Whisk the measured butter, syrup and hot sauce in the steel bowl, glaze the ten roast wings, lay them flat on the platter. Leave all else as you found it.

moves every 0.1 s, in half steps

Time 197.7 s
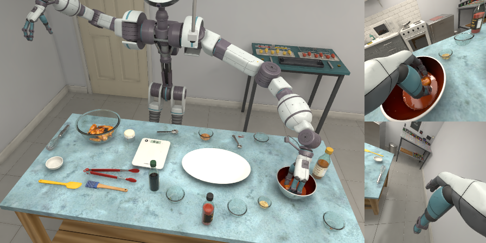C537 R289651664500600500446500416119t521486652i530630654m506630655e351656768 L641753460476597493510510599035t523470653i530411654m506418655e631674593

Li500501500m500506499
Lt499492498
Lt499491498
Lt499490498i500502500m501507498
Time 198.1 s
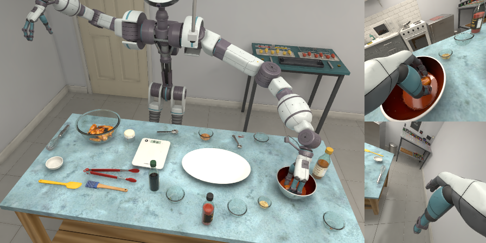C537 R289651664500600500446500416119t521486652i530630654m506630655e351656768 L641753460476597493510510599033t523468653i530412654m505417656e631674593

Lt499492499i500501500m501507498
Lt498498499i500499500m501501498
Lt498505500i500497501m500495499
Lt498507500i500497501m500492499
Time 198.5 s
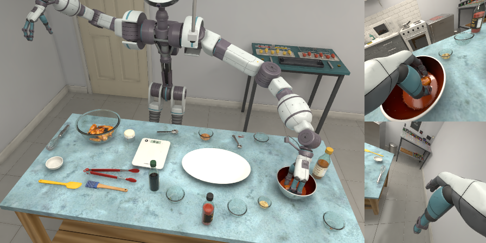C537 R289650664500600500446500416119t521486652i530630654m506630655e351656768 L641753460476597493510510599037t523470653i530411654m506414654e631674593

Lt498507501i500497501m500492500
Lt499504500m500496500
Li500496500
hold
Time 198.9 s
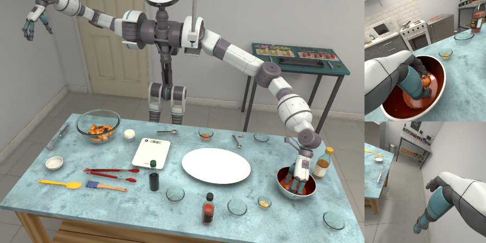C537 R290650664500600500446500416119t521486652i530630654m506630655e351656768 L641753460476597493510510599046t522476653i530410654m506408654e631674594

L498502498502496500500
L498504500504488499500i500497501
L500504500506478497500
L500506500508470497500
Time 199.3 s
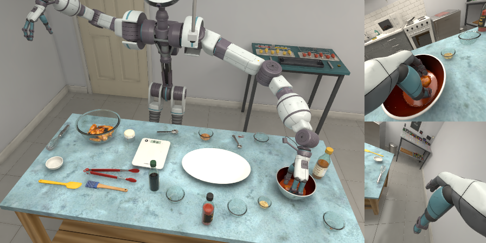C537 R290650664500600500446500416119t521486652i530630654m506630655e351656768 L641754460477597493499507600047t522476653i530408655m506408654e632672595

L500506498510468497500
L500506500509468495500
L500506500507470495500i500499500e506474499
L500506500506476497500t501501501
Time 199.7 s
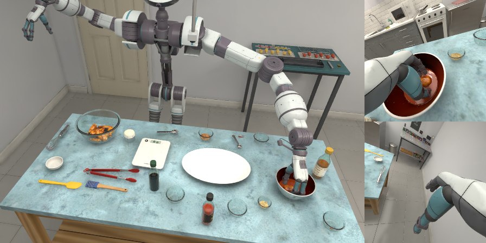C537 R289650664500600500446500416119t521486652i530630654m506630655e351656768 L641754460481598494478502598046t520474653i530407655m506409654e634667596

L500506500506484497500i500500499
Li500501500
Li500502500
hold
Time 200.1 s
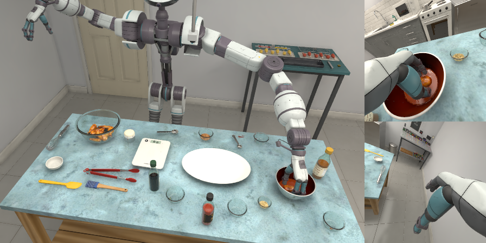C537 R289651664500600500446500416119t521486652i530630654m506630655e351656768 L641754459482598495473500596045t521474653i530408655m506409654e634666595

Lt502502500m500500501
Lt502503500
hold
hold
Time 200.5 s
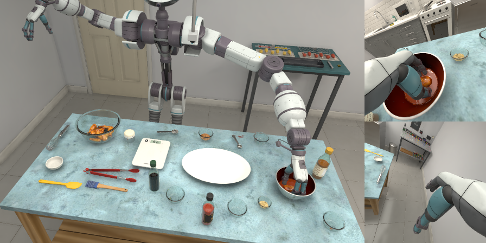C537 R289651664500600500446500416119t521486652i530630654m506630655e351656768 L642754459482598495473501596045t522474653i530409655m506409654e634666595

Li500501500
L500504502t500497500i500505499m500503500
L500502502t500496500i500506500m500505500
Li500505500
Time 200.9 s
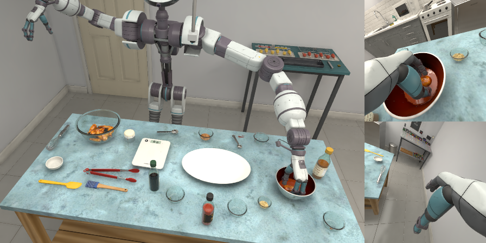C537 R289650664500600500446500416119t521486652i530630654m506630655e351656768 L641754460482598495473500596039t522472653i530414655m506412654e634666596

Lt500496500i500504500m500504500
Lt500501500i500505500m500499500
L502504500i500505500
Lt500497499i500502499m500501500
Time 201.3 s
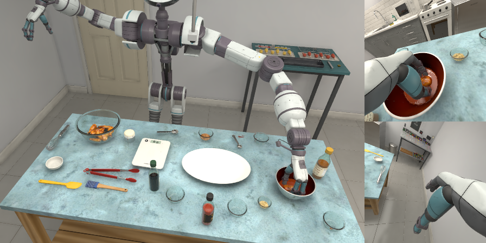C537 R289650664500600500446500416119t521486652i530630654m506630655e351656768 L642754460482598495473500596037t522473653i530418655m506413654e634666596

L502504498t500492499i500503499m500502500
L504502487t500489499i500504499m500503500
L505500481t500490499i500505499
L494500515t500490498i500506499m500503500
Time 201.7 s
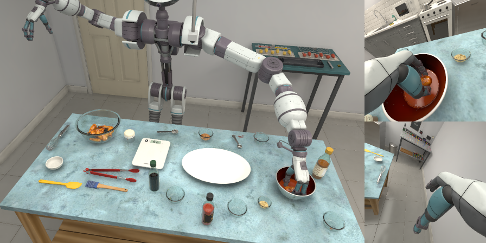C537 R289650664500600500446500416119t521486652i530630654m506630655e351656768 L642754457482598495473500596034t522470653i530417655m506414654e633667594

L485500551
L500500512t501490498
L516502453i500507498m500504499
L503502477500500502500
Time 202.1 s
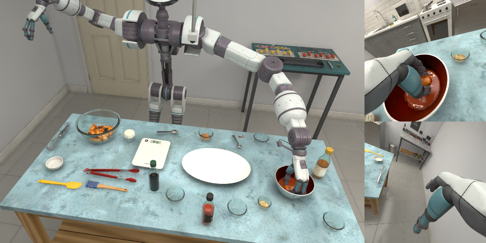C537 R290650665500600499446500416119t521486652i530630654m506630655e351656768 L642754457481598495473500596033t522469653i530418655m506415654e633667594

L485506538
L499500518
L515500462e469520454
L505500479
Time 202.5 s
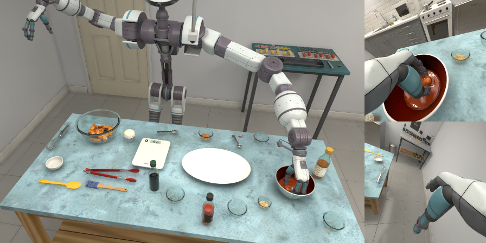C537 R290650665500600500446500416119t521486652i530630654m506630655e351656768 L643754457481598494473500596033t522469653i530418654m506415654e633667594

L487504536502500498500
L489502540504500485500
L498502502508500473500
L503500479511500462500
